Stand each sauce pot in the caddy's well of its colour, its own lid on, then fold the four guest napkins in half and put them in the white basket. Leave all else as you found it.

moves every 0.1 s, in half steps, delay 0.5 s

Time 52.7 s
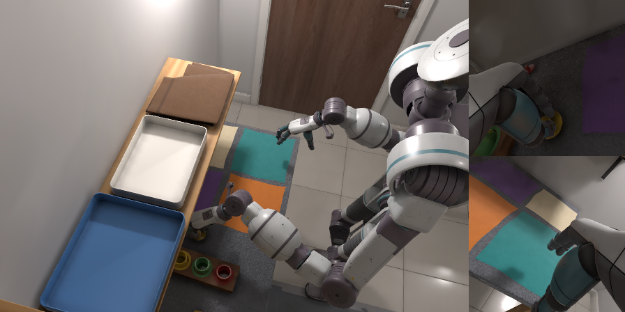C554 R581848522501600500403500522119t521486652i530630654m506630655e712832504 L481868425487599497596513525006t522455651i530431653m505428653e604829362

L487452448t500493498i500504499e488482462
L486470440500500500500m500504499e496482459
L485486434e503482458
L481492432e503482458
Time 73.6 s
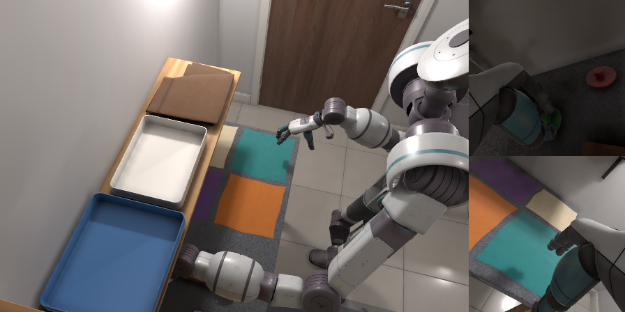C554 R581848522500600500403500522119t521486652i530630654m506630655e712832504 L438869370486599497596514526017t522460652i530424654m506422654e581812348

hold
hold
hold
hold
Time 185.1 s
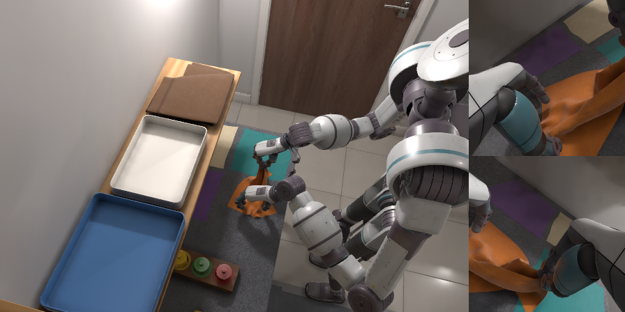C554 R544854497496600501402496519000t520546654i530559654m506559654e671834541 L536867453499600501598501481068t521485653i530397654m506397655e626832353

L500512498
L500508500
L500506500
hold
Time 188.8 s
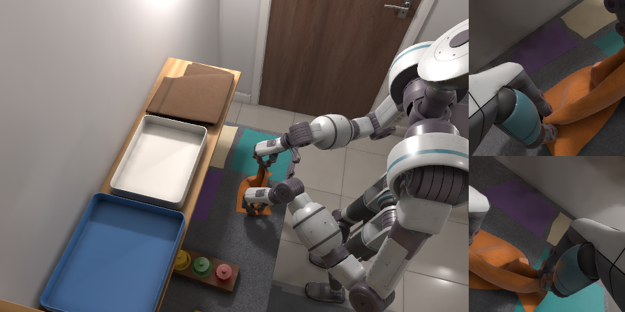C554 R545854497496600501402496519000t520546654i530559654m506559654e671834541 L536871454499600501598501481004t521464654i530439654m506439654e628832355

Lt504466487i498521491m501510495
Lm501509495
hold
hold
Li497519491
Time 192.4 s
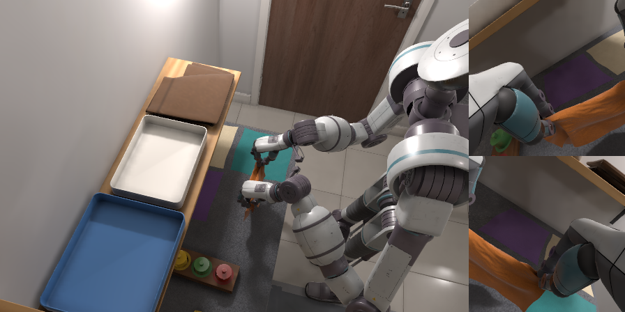C554 R540833486485599500404486523000t520546654i530559654m506558654e661837532 L528833439487599507597514478000t521457653i531440654m506442653e619824339

hold
hold
hold
hold
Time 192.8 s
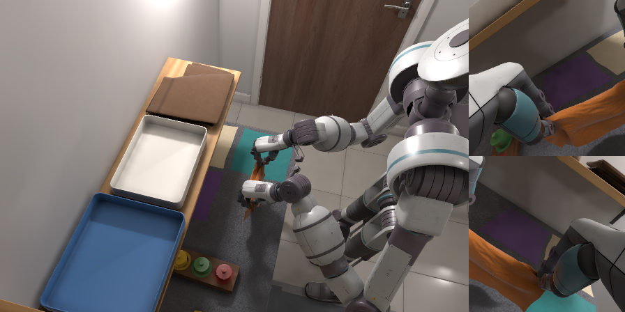C554 R540833486485599500404486522000t520546654i530559654m506558654e661837532 L528833439487599507597514478000t521457653i531440654m506442653e619824340

R494494499 L494494497
R486486497 L486486497
R475472493500500502500 L473472493500502502500
R463462490 L463462490
R455448487500500504500 L455448485502500502500
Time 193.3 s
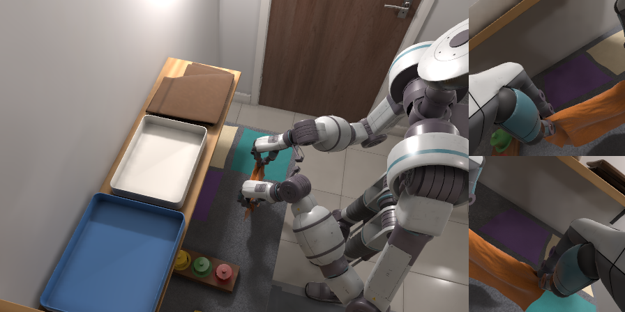C554 R540833486485599500404486522000t520546654i530559654m506558654e661837532 L528833439487599507597514478000t521457653i531440654m506442653e619824340

R453440485502500504500e421492487 L454440483502498504500e448482494
R458434481502500504500e406480514 L456434481502500504500e447478492
R460432480502500504500e406474518 L460432480502500504500
R464428480e410472512 L464428478502500504500
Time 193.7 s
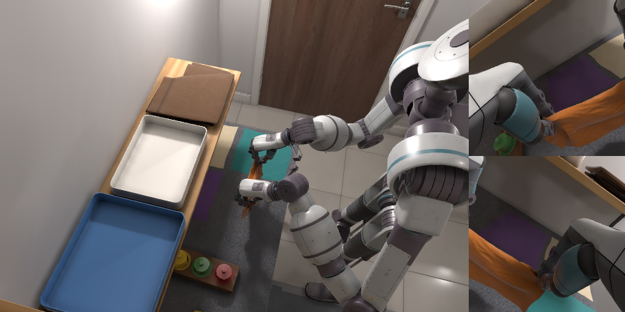C554 R536829485484599500404485522000t520546654i530559654m506558654e656837530 L524828438486599506596515477000t521457653i531440654m506442653e616823340

R470428479500500504500e410464518 L470428477502500504500
R472426477502500504500e414464511 L472426477502500504500
R474428479502500504500e416460511 L474428477502500504500
R474424479501500506500e414454515 L472424477501500506500
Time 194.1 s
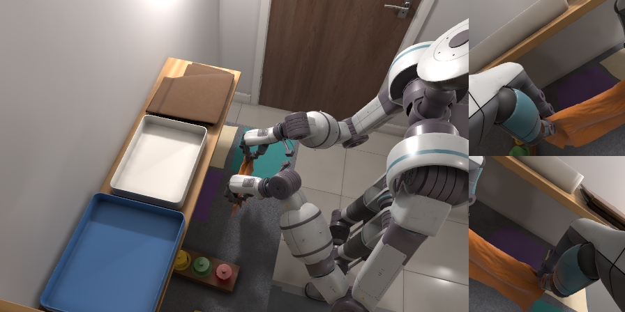C554 R526816481482598501404482522000t520546654i530559654m506558654e640835529 L515816435484598507596518478000t521457653i531440654m506442653e605819339

R474426481501500506500e415446525 L474426479501500506500
R476424483499500506500e417442521 L476424483501500506500
R477420485499500506500e424446510 L476422483501500506500
R479424486501498506500e426440514 L478426484501500506500
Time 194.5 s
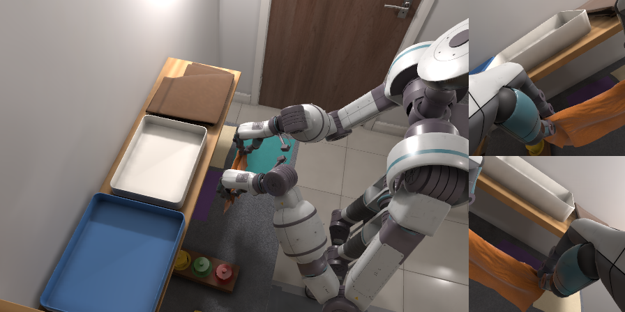C554 R519800476479598502405479522000t520546654i530559654m506558654e620828532 L508800430481598508595521478000t521457653i531440654m506442653e596814338

R477424485501498506500e428436516 L477424485501500506500
R471424487501500508500e429424523 L473424485501500508500
R467428486501500506500e434428515 L467428486501500508500
R463430488501500506500e441432508 L461430488501500506500
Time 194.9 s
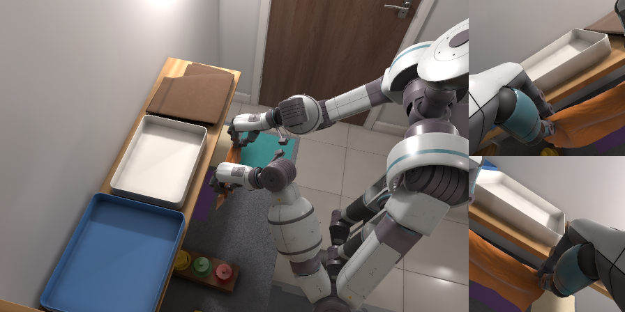C554 R514784473474597502406474522000t520546654i530559654m506558654e602817535 L502783426476597509594526478000t521457653i531440654m506442653e587809337

R457434489501500506500e444428514 L455432487501500506500
R451436491501500508500e447422520 L451436489503500506500
R444440494501500508500e453420525 L447442492503500506500
R438450499e464436514 L440452498501500506500
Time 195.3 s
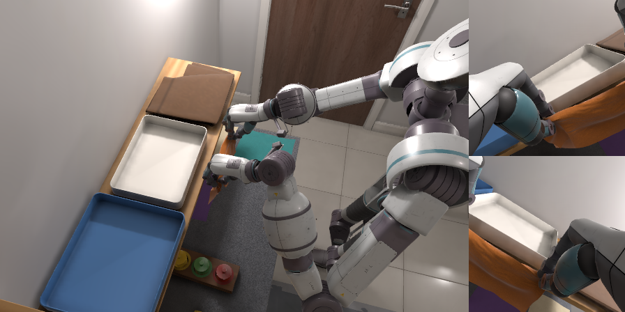C554 R508767469469595504407469522000t520546654i530559654m506558654e586803539 L497767423471595510593531478000t521457653i531440654m506442653e577802337

R431460505500500504500e475454503 L431460503499500506500
R424480510e486476500 L424480510
R422494518 L422494518
R419502521 L419502521
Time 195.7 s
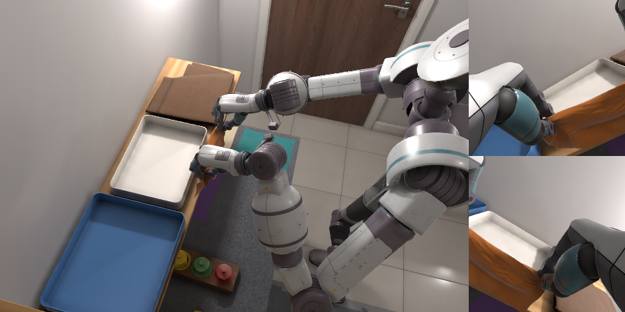C554 R498754467465594505409465521000t520546654i530559654m506558654e574787541 L487753420467594512591535479000t521457653i531440654m506442653e567795339

R417502521500498504500 L419500519
R419502521e491476509 L421502520
R421504522e487456525 L421504520
R419504521e488458517 L421506520
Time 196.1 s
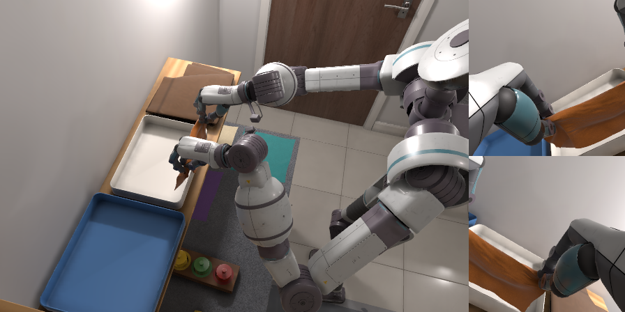C554 R483746468464593506410463521000t520546654i530559654m506558653e567775542 L472746421465593511591537479000t521457653i531440654m506442653e559789344

R419510521e490474499 L421512520
R424524518498500500500e493492489 L424524518500500500500
R430540517498500498500e495502487 L430538517
R440546516e497506490 L440544514500500498500
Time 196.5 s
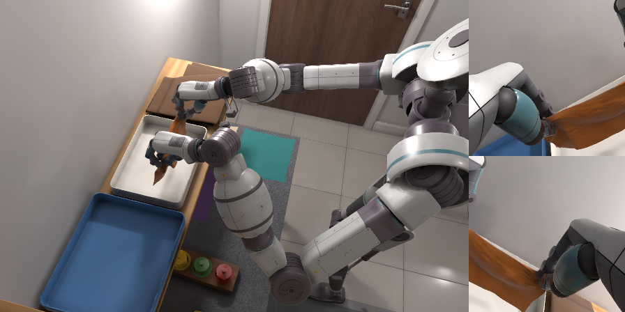C554 R466747472463593506410463521000t520546654i530559654m506558653e565772542 L454747425465593511591537479000t521457653i531440654m506442653e552786352

R450542513500500500500 L452542513500500498500
R467530508498500500500 L469528509
R481520506 L483520506500500500500
R494512503 L494510501
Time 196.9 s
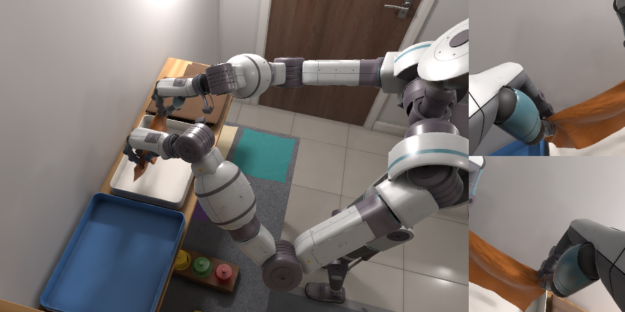C554 R450750476464593505409464521000t520546654i530559654m506558653e562764543 L438750429466593511591536479000t521457653i531440654m506442653e546782359

L498504500
hold
hold
hold
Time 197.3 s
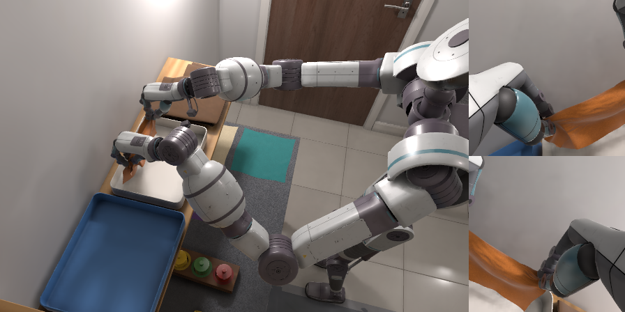C554 R440757478466594504409466522000t520546654i530559654m506558654e561765540 L429757432467594511591534479000t521457653i531440654m506442653e544782364

hold
R498500500
hold
hold
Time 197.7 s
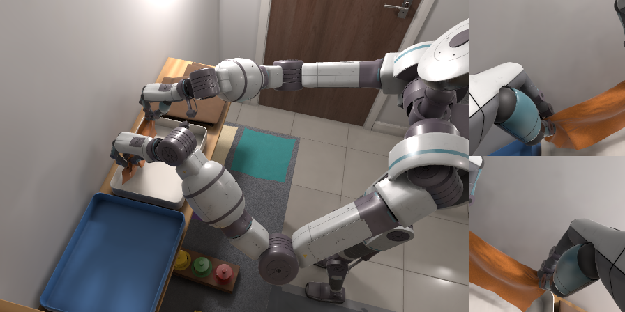C554 R440758478465594504409465522000t520546654i530559654m506558653e561766540 L428758432467594511591534479000t521457653i531440654m506442653e544782365

hold
hold
hold
hold
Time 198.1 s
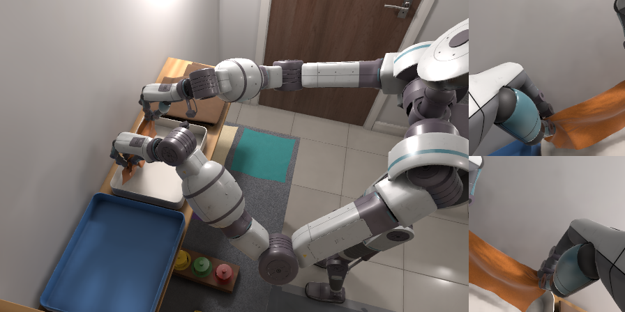C554 R439758478465594504409465522000t520546654i530559654m506558653e561766540 L428758432467594511591534479000t521457653i531440654m506442653e544782365

hold
hold
R498504502 L498504502
R494508503 L494508503500500502500
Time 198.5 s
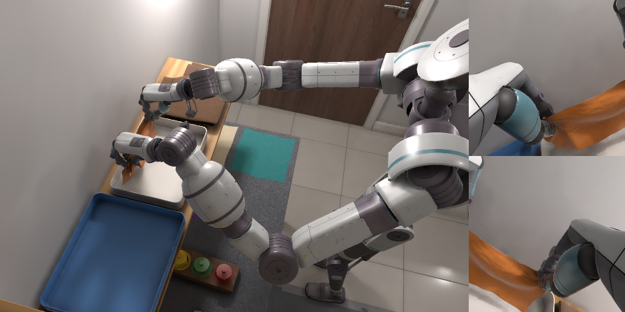C554 R439758478465594504409465522000t520546654i530559654m506558653e561766540 L428758432467594511591534479000t521457653i531440654m506442653e544782364

R489516505502500502500 L489516505
R487522505502500504500 L487522505502500504500
R496528504501500506500 L496528502501500506500
R508530499501500506500 L508530499501500506500
R523526494501500506500 L523526494501500506500
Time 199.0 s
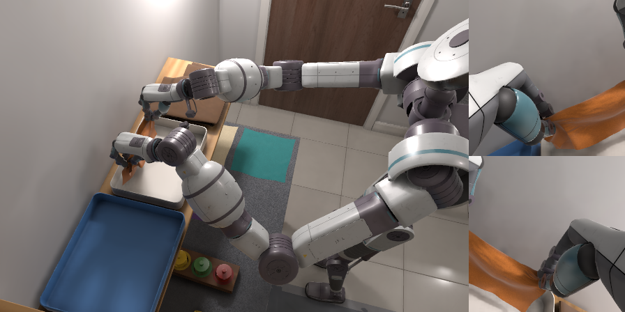C554 R439759479465594504409465522000t520546654i530559654m506558653e561766540 L428759432467594511591535479000t521457653i531440654m506442653e544782365

R533520492502500504500 L533520492501500506500
R537518494502500504500 L537520490502500504500
R537522494502500504500e520522518 L535520492502500504500
R533524493502500504500e520522518 L533524493502500504500
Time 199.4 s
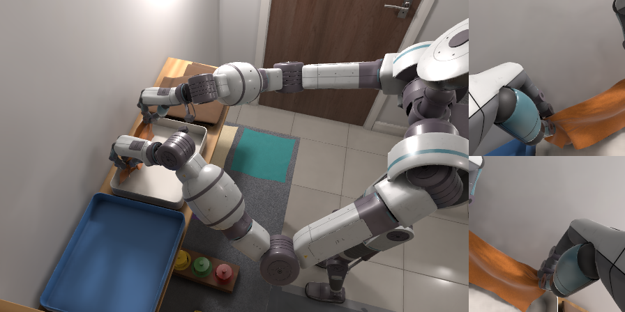C554 R437764479462593505410462521000t520546654i530558654m506558653e563768540 L426764433464593512590537479000t521457653i531440654m506442653e546785365

R531526493502500504500e521524514 L533524493502500504500
R533526493502500504500 L533526492502500504500
R533522492501500506500 L533524492502500504500
R533524492 L531524491502500504500
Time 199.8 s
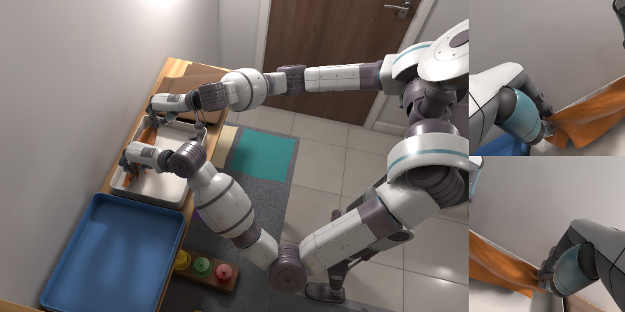C554 R444768478459591506411459521000t520546654i530558654m506558653e567774542 L433768431460591513589541479000t521457653i531440654m506442653e552791361

R531528491500500504500 L531526491500500504500
R529530493502500504500 L529530493500500504500
R527530495502500504500 L527530493502500504500
R525526495502500504500 L525526493502500504500
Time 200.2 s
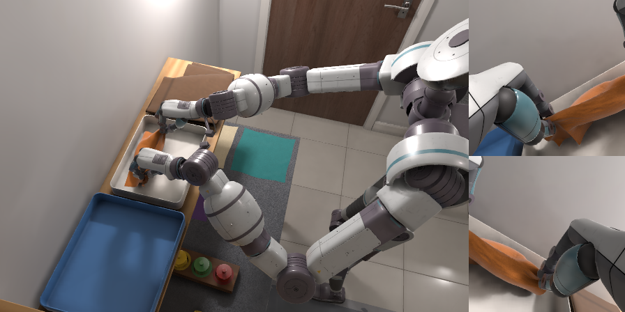C554 R451773476455589507413455520000t520546654i530558653m506558653e571780546 L440773430457589514587545480000t521457653i531440654m506442653e559797356

R523522494e515514510 L521522494
R517518496500500502500 L515516496500500502500
R508510499 L510510499
L504506500
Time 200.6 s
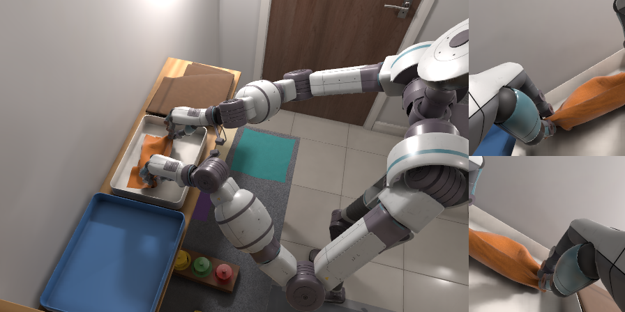C554 R458779475452588508415452520000t520546654i530558653m506558653e576786548 L446779428454588514586548480000t521457653i531440654m506442653e567803352

hold
hold
hold
hold
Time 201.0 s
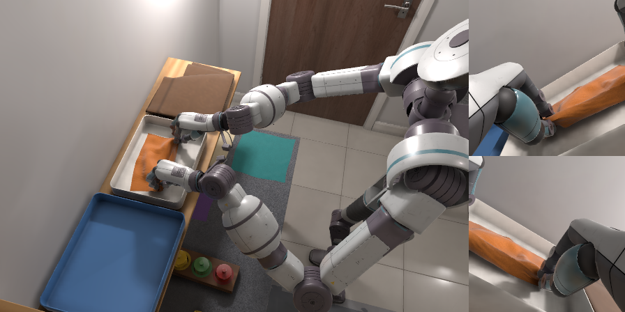C554 R462783474450586508416450520000t520546654i530558653m506558653e580789549 L450783427452587514584550481000t521457653i531440654m506442653e573806349

hold
Ri498483492m501493496 Li498519491m501507496
Rt504522491i499492496m500500498 Lt503478492i498508496m500499498
Rt502502497i500513502m499513500 L500498500t501497498i500491500m500487501
Rt501487500i500524501m499519501 Lt501510500i500480501m500481501
Rt501482501i499521501m500523502 Lt501515501i501478500m500477501
Ri499516499 Li500483500m500484501
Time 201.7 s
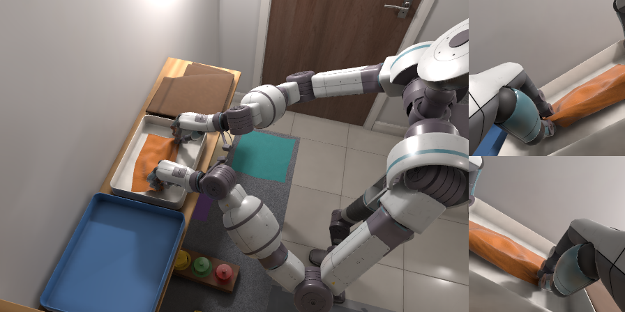C554 R462783474450587508416450520000t520546654i530558653m506558653e580790549 L451783427452587514584550480000t521457653i531440654m506442653e573807349

Ri499506499m500507500 Lt500506501i500493500m500492501
Rt500492501
Lt500503500
Rt500492501 Li500501500
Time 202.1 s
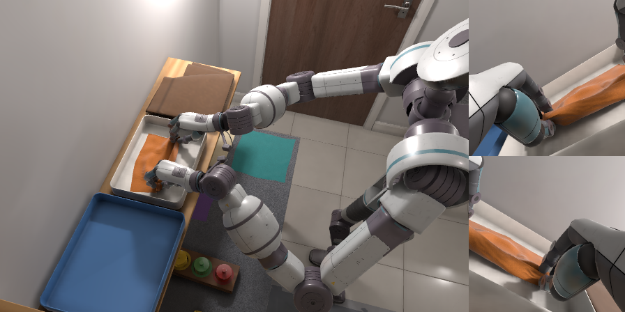C554 R462783474450587508416450520012t522542653i530575655m506573654e580790549 L451783427452587514584550480012t521459652i530427655m506427654e573807349

Rt500491501 L498502500t500504501
R500502498t499490501 L498500500t500504501
R500500498 L498498500t500505501
R500498500502500500500t499490501 L500496500
R500498500 L500494500
R500496500 L500494500
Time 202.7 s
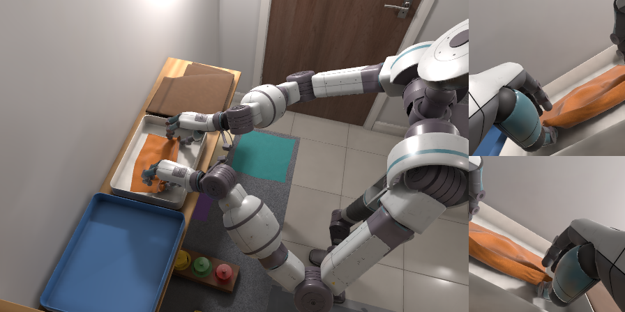C554 R462783474450586508416450520029t522535652i529585654m506584654e580790549 L451783427452587514585550480031t521467652i530416655m506415655e573807349

L500494500
R500498500t500496501 Lt500498500
Rt500498501
Rt500500501 L498500500
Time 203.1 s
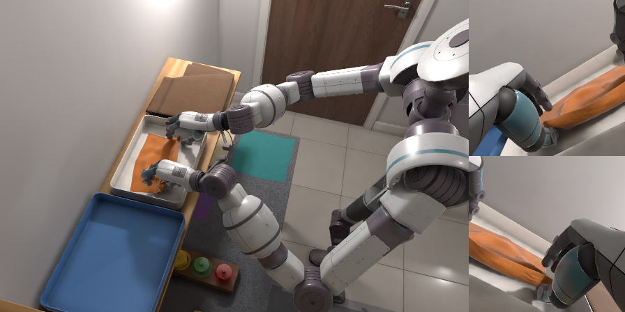C554 R462782474450586508416450520033t521531653i529585654m506584654e580789549 L451782427452587514585550480033t521469653i530416655m506415655e573807349

Rt500501500
Rt500502500 L500500500t500499500
Rt500502500
R500500500t500503500
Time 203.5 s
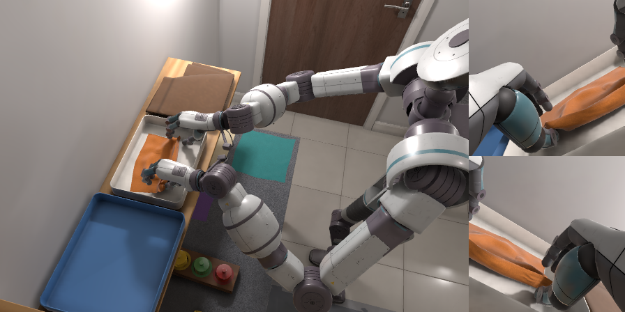C554 R462781474450586508416450519038t521526653i529585654m506584654e579789549 L451781427452587514584550480035t521470653i530416655m506415655e573806349

R502498498498500498500 L504498498
R508494499t500503499 L508494499500500498500
R516488498499500494500 L514488498499500494500
R523482494499500490500 L521482494497500490500
R525472493499500490500 L525474493497500490500
R525470493497500492500e488482501 L525470493499500492500
R523466494497500492500 L525464495499500492500
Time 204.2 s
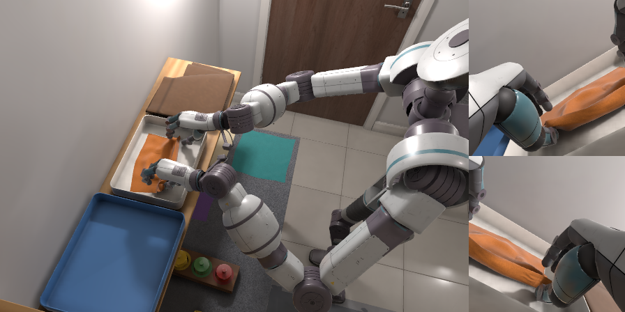C554 R462781474451587508416450520034t521530654i529585654m506584654e579789549 L451781427452587514584550480033t522468653i530416655m506415655e573806349

R523462494499500494500 L523462496499500492500
R523462494499500494500 L521464494499500494500
R523466494499500492500 L523464494499500494500
R521464492499500492500 L523462494499500494500
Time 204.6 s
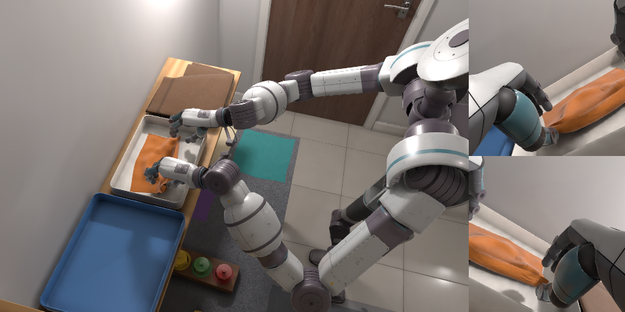C554 R467777473455589507413455520032t521532653i529585654m506584654e578787549 L455777426457589513587545480033t522468653i530416655m506415655e571804347

R521462494499500494500 L521462494499500494500
R521468496 L519466494499500494500
R516472498500500496500 L517472496499500494500
R510480497 L512480499
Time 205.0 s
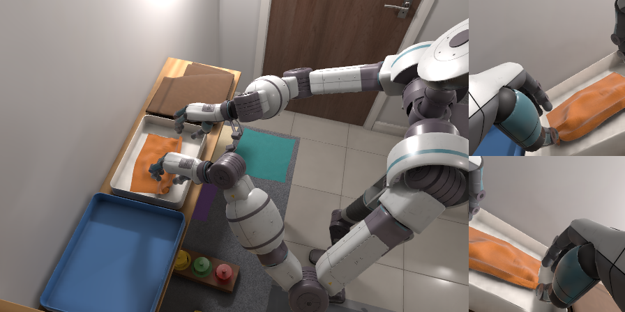C554 R472770472460591505411459521032t521532653i529585654m506584654e575784548 L460770425462591512589540480032t522468653i530416655m506415655e567800346

R506486499 L506488499
R502496498500500498500 L502496500
hold
R500498500
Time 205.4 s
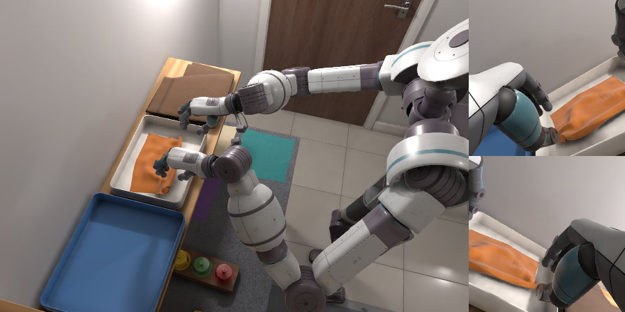C554 R477762470463593504409463521032t521532653i529585654m506584654e572781547 L465762423465593512591536479032t522468653i530416655m506415655e564796346

hold
R500500500
hold
R498502500t500495500i500504500m500505500 L498502500500500498500t500503500i500497500m500497500
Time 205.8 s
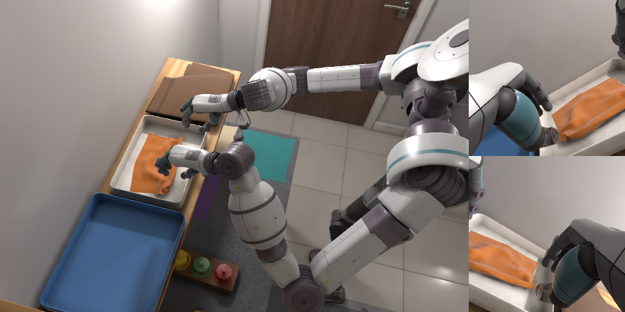C554 R478759470465594505409465521032t521532653i529585654m506584654e571780546 L467759423467594511591535479032t522468653i530416655m506415655e562794346

R494502501498500498500 L494502499498500496500t500507500i500493500m500494500
R484506502499500494500e494492499 L488506501499500494500t500508500i500492500m500493500
R475510505499498490500e492488497 L482510502499498492500t500505500i500495500
R467516507497498488500e491490493 L475516503497496488500
R463520506495498487500 L471518505496496485500
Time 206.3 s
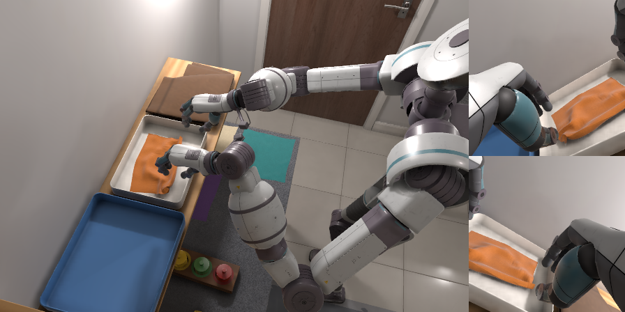C554 R478759470465594505409465521032t521532653i529585654m506584654e571779546 L467759423467594511591535479032t522468653i530416655m506415655e562794346

R461524506496496485500 L469524505496498485500
R463526508498496486500 L471528505498498486500
R469530507498498486500 L478530502498498486500
R474534503496500485500e492490495 L482534502498500486500
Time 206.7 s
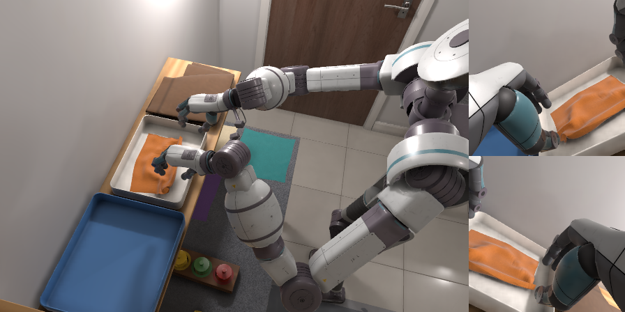C554 R476760470469595504407469521041t521527653i529589654m506589654e570778545 L465760423471595510593531479047t521476653i530408655m506408655e560793347

R478536502495500487500e491478507 L484538500498500486500
R482538502497500488500e493478511 L488538501497500488500
R488542503497500490500e498494502 L492542503497500490500
R492544501499500492500 L496544502497500492500
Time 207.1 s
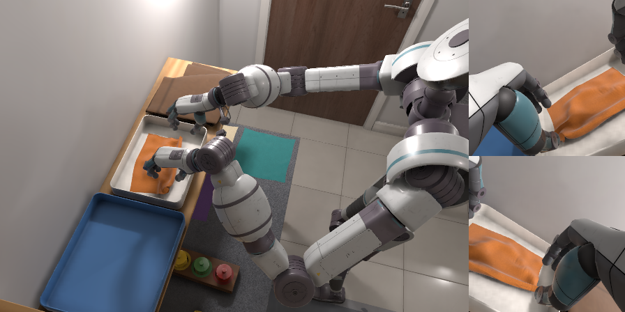C554 R468765472480598501404480519041t521527653i529589654m506589654e568776543 L459765424481598507596520481048t521476653i530408655m506408655e555790352

R496540500498500496500 L498540500
R498534498498500498500 L498536500500500498500
R500526500 L500528500500500498500
R500518500 L500520500
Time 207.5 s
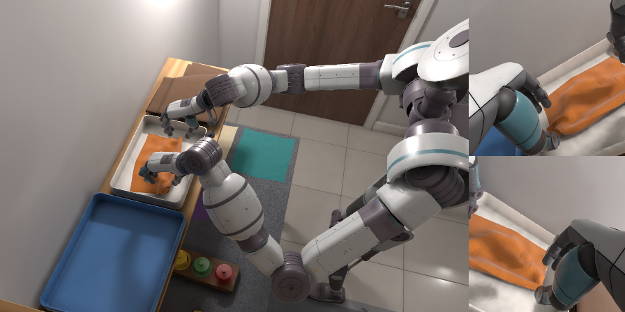C554 R464773472490600499402491519041t521527653i529589654m506589654e566773543 L456773424492600505598509481048t521476653i530408655m506408655e553790355

R500512502 L500510500
L500504500
R500500500
hold
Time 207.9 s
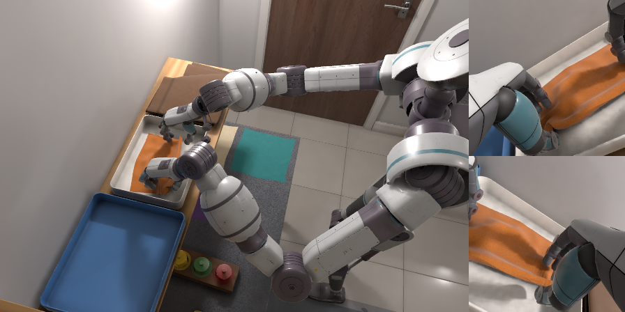C554 R462782472495600497402496519041t521527653i529589654m506589654e567775542 L456782424496600504598504481048t521476653i530408655m506408655e555792355

hold
hold
Rt500502500m500498500 Lt500496500i500502500m500502500
Rt500505500i500497500m500495500 Lt500493500i500506500m500506500
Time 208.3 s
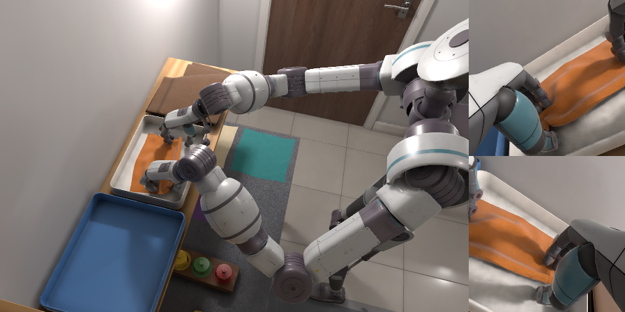C554 R462785472495600497402496519041t521527653i529589654m506589654e568777542 L456785424497600504598504481048t521476653i530408655m506408655e556793355

L500500500
Rt500504500i500497500m500495500 Lt500495500i500506500m500506500
Rt500503500i500497500m500495500 Lt500495500i500506500m500506500
Rt500503500i500497500m500495500 Lt500496500i500506500m500506500
Rt500503500i500497500m500495500 Lt500495500i500506500m500506500
